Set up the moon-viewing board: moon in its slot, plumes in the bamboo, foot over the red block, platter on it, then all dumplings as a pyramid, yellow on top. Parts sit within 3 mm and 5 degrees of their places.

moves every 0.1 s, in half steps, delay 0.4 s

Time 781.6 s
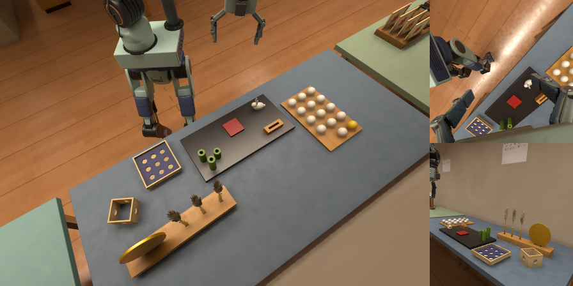C562 R510626423491599505599509494138e438519436

hold
B502502500
B507508500
B514515500
B521522500
B526527500
B529531500
B530532500
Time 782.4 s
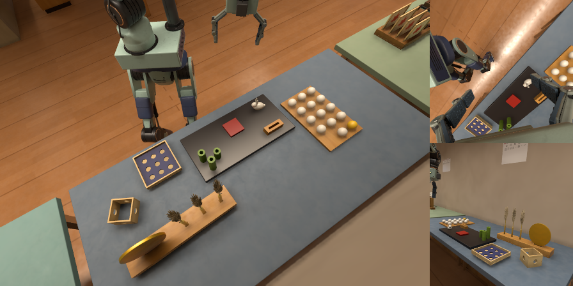C562 R512625422491600505599509494138e439519435

B530532500
B528529501
B524526501
B519520500
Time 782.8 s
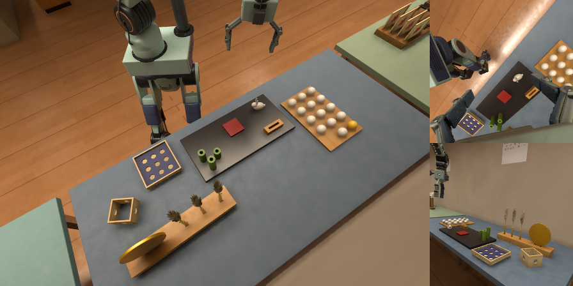C562 R524626409491600505599509494138e450519424

B513513500
B505505500
hold
hold
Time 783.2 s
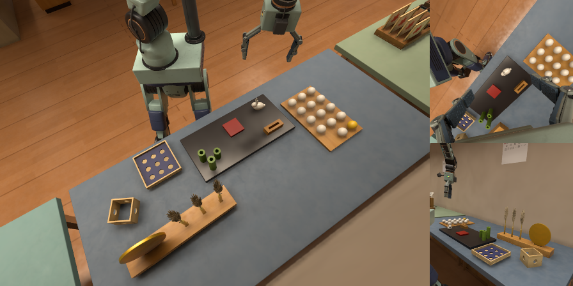C562 R536626397491599505599509494138e463519411

hold
hold
hold
R489500486500500500460
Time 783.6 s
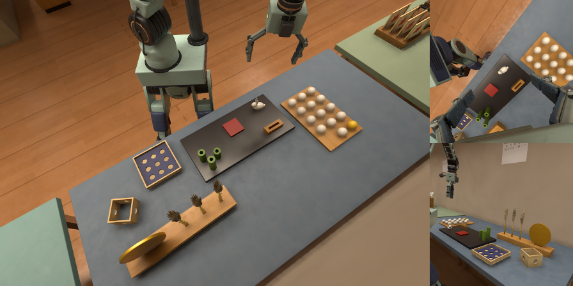C562 R538626395491599505599509494138e466519408

R475500468500500500460
R457496444500502500460
R443494429500506500460
R434494419500508500460
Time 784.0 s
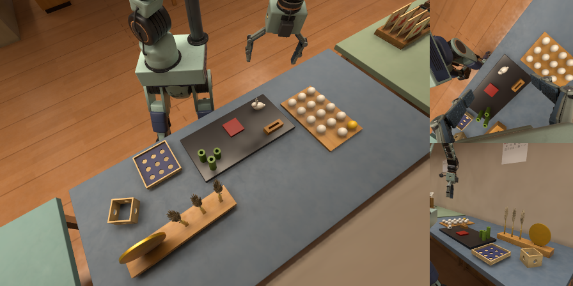C562 R538626395491599505599509494138e466519408

R433494417500510500460
R433492417499514498460
R434492419497518499463
R433492417497520499500
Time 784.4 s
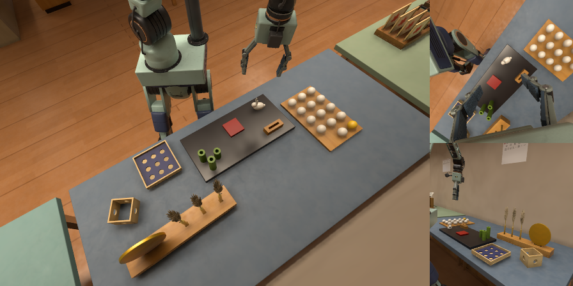C562 R528625382492600505599509491095e461518408

R435494416497520499500
R436496418497520499500
R433496417497520499500
R433496417499520498500
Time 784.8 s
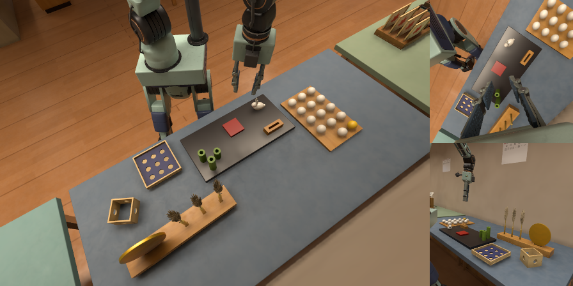C562 R513623363494600505598507480037e454516407

R436496418499520498500
R435494416497520499500
R433492417496520500500
R433490417496520500500
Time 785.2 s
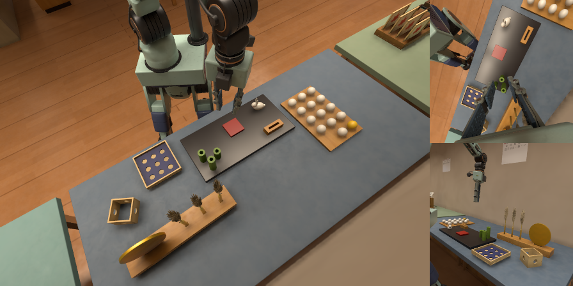C562 R498622345496600505593506465036e451516405

R434490419497520499500
R432490420497522499500
R432488420497520499500
R433490417497520499500
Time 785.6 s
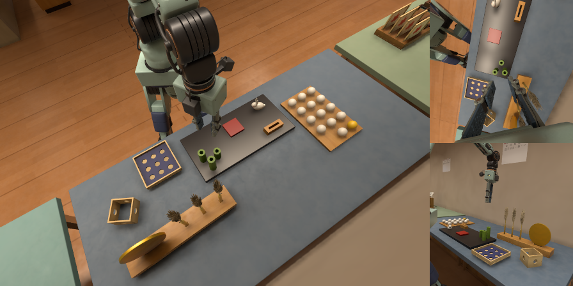C562 R484620326498600504587504451036e450518398

R435494416497520499500
R436500415497520499500
R439506416496520500500
R440512413496520500500
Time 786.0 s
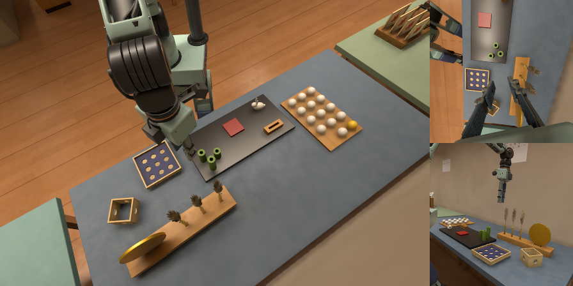C562 R469618308499600503578503438036e449521388

R443518411496520500500
R446526411497518499500
R449532412497514499500
R451538415498510501500
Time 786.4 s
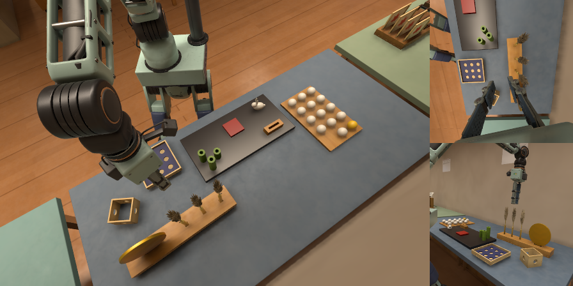C562 R455618289500600502568502426036e447528375

R456542419498508501500
R463542431496506500500
R473538446
R485532465
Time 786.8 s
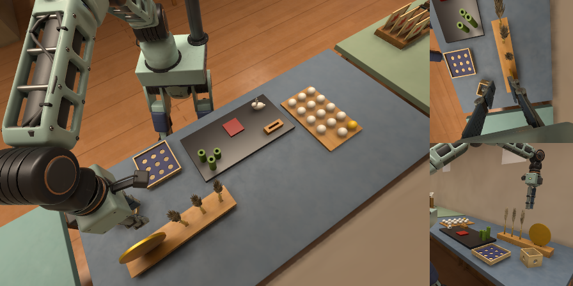C562 R443624270500600501558501418036e444542358

R490530478
R495522489
R500514496
R502506499
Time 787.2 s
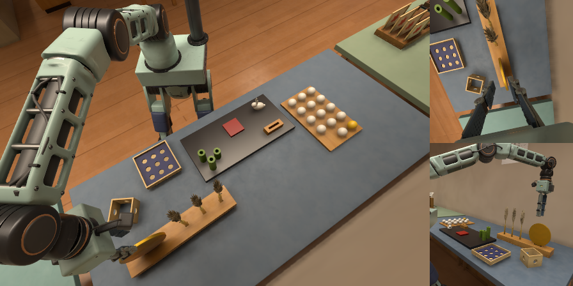C562 R435633256500600500555500416036e439560345

R500504500500500500500
hold
hold
hold
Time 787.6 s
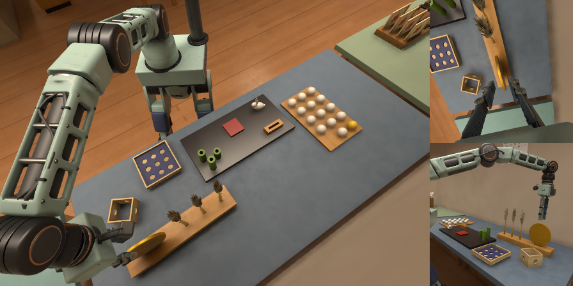C562 R434637254500600500555500417036e438565342

R499516503499500498500
R498534504
R498548501497500499500
R500556500
R502548499
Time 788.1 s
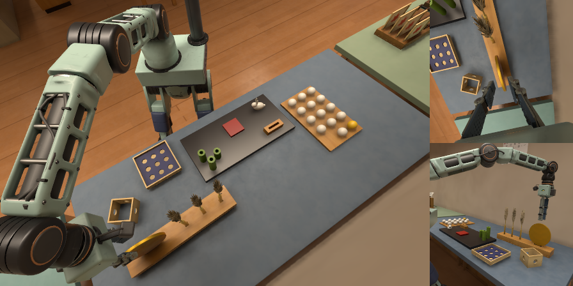C562 R434638254500600500555500417036e438565342

R500530500
R500514500
R500506500
hold
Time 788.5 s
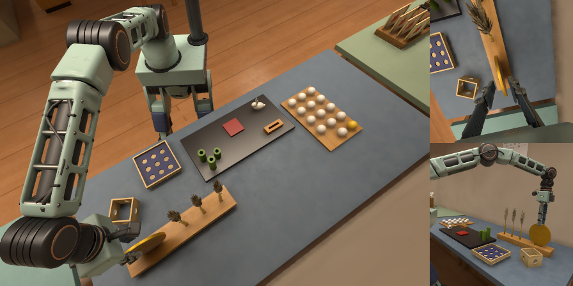C562 R434648255501600499555498417036e438565342

hold
R500500500500500500464
hold
hold
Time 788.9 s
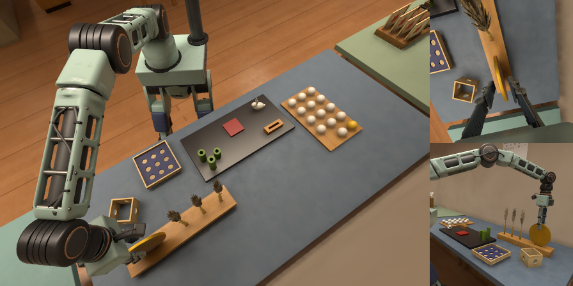C562 R434652255501600498555498417036e438566342

hold
hold
hold
hold
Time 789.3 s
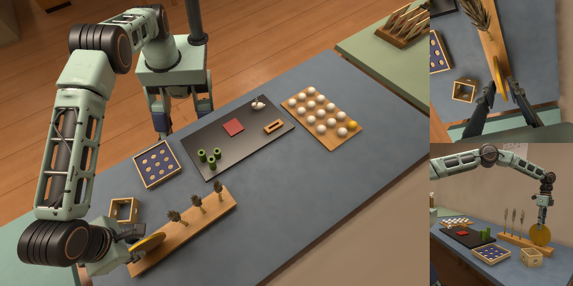C562 R434652255501600498555498417027e438566342

hold
R500492500
R500476500
R498460501
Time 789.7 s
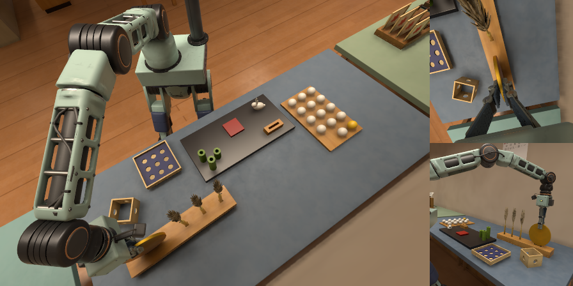C562 R434652255501600499555498417008e438566342

R498448501
R500442514
R503440538
R513444565
